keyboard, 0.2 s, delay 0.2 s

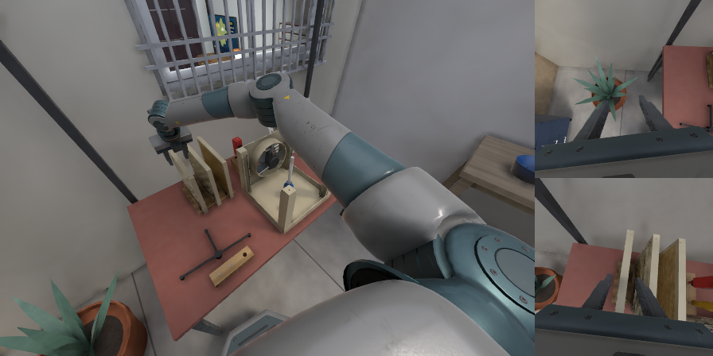R -378 490 585, -27 91 32, 76 0 65, 55. L -618 403 52, -33 91 26, 61 0 80, 69. Base. Camera 776, 0 72 69, 100 0 0

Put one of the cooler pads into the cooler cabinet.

R> a2 f4 w2
